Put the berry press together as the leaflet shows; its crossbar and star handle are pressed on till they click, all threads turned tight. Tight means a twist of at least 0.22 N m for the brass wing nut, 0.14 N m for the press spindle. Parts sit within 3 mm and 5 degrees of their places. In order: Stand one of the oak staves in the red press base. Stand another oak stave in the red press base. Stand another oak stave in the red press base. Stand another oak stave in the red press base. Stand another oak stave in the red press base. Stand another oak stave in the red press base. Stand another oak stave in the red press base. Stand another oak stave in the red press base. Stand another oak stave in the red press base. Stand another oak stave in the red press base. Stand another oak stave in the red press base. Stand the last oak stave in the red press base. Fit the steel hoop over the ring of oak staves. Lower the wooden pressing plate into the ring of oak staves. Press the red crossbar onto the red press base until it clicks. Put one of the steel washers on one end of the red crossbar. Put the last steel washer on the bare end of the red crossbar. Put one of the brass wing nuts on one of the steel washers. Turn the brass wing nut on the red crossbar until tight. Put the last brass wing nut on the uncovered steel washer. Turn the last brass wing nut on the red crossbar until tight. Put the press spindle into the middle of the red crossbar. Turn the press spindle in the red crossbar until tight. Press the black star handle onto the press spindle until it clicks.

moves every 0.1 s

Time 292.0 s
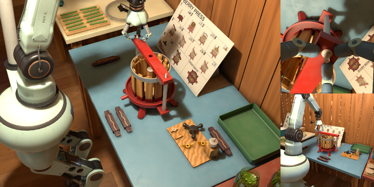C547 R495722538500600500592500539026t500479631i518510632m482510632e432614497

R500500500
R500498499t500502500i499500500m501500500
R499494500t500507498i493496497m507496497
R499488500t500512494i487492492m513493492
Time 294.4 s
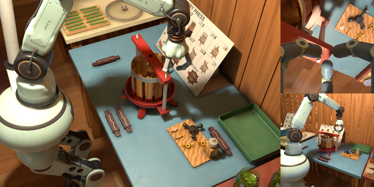C547 R531715477499600501536501407019t500483633i515508632m485509632e450620482

R508522455499529499500
R506537466499521500500
R504548479499513500500
R502552489499507499500
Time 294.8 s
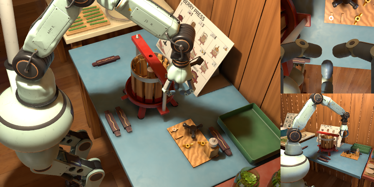C547 R534730461499600501502501400019t500483633i515508632m485509632e458626476

R500555495499503499500
R500556497500502500500
R500555498
R500555498500501499500
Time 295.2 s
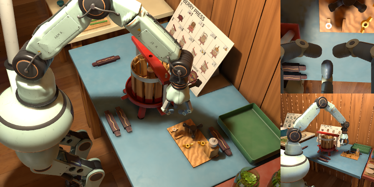C547 R534754459499600501498501400019t500483633i515508632m485509632e469635474

R500551498499502499500
R500547498
R500532499
R500514500
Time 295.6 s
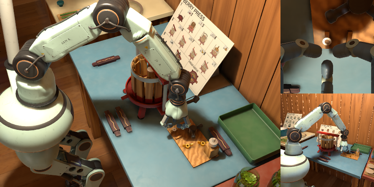C547 R534774459499600500496500400019t500483633i515508632m485509632e477646472

hold
hold
R500507500
R501514500
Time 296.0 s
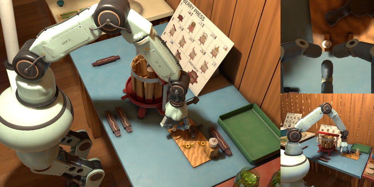C547 R534775459500600500496500400019t500483633i515508632m485509632e478647472

R501515500
R501511500
R501508500
R500507500
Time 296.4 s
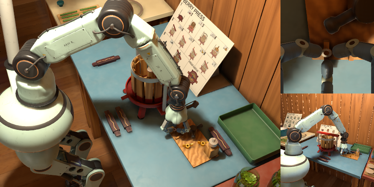C547 R534781459500600500496500400019t500483633i515508632m485509632e480650472

hold
hold
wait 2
R501499500
Rm499501502
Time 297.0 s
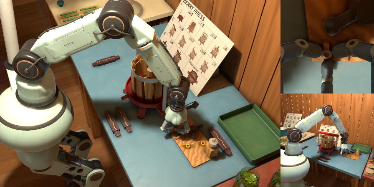C547 R534781459500600500496500400019t500483633i515508632m485509632e480651472

hold
Rm500500501
hold
Rt500505500i496498500m505497500
hold
Rt500505500i496498500
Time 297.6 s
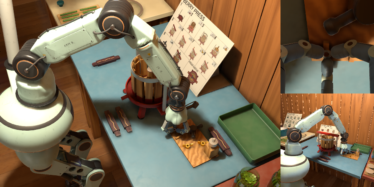C547 R534781459500600500496500400011t500487633i512507632m489506633e480651472

Rt500504500i496498500m505497500
Rt500500499i499500500m501500500
Rt500502498i497498497m503498497
R500500500t500503497i495497496m505497496
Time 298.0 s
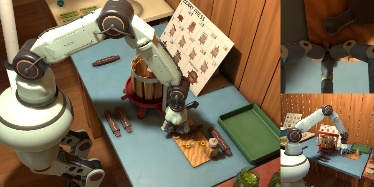C547 R534781459500600500496500400010t500487632i512507633m489506633e480651472

R500497500
R500493500
R499489500
R499487500
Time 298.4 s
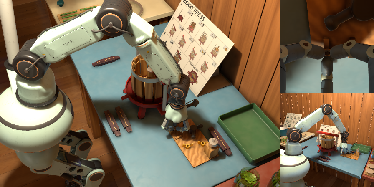C547 R534778459500600500496500400010t500487633i512507633m489506633e479649472

R500484500
R500484500
R500490500
hold
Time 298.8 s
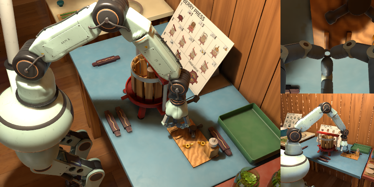C547 R534772459500600500496500400010t500487633i512507633m489506633e477645472

hold
hold
hold
R499484501
R499467502
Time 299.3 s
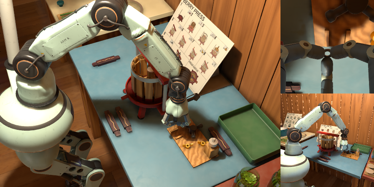C547 R534768459500600500496500400010t500487633i512507633m489506633e475643473

R498456502
R498452502
R499449502
R499449503
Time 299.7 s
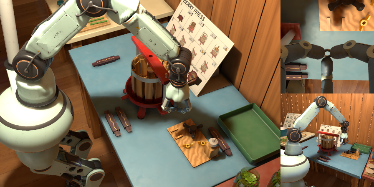C547 R534746460501600500496500400010t500487633i512507633m489506633e466632474

R498449503
R497450504
R495452509
R491454516
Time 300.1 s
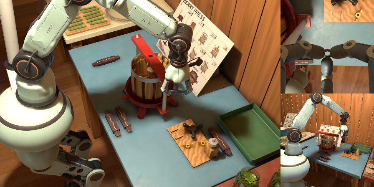C547 R532724463501600500496500400010t500487633i512507633m489506633e455624477

R485461525
R482471531
R484482528
R488491522
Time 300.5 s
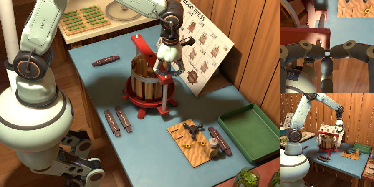C547 R525713475501600499496499400010t500487633i512507633m489506633e444617482

R494497512
hold
Rt500503498m506498496
hold
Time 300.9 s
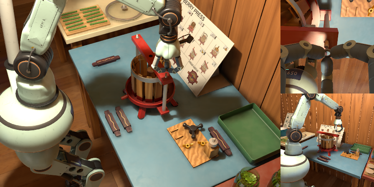C547 R524713477500600500496500400010t500487633i512507633m489506633e443616483

R500501500
R500506501
R500511501
R499510500
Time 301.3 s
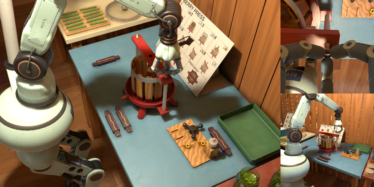C547 R524716477500600500496500400010t500487633i512507633m489506633e444617483

R499507499
R499505499
R499503499
R499502500
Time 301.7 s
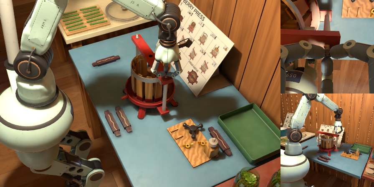C547 R523717477500600500496500400010t500487633i512506633m489506633e444617483

R499502500
hold
R500501500
R500502500
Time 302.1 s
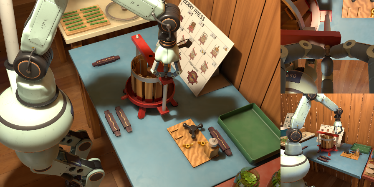C547 R523718477500600500496500400010t500487633i512506633m490506633e444617483

R500502500
hold
R500501500
hold
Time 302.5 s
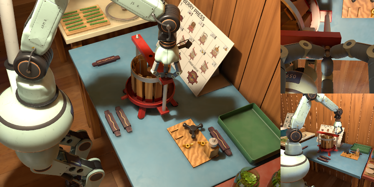C547 R523719477500600500496500400010t500487633i512506633m490506633e445617483

hold
R500503500
R500506500
R500507500
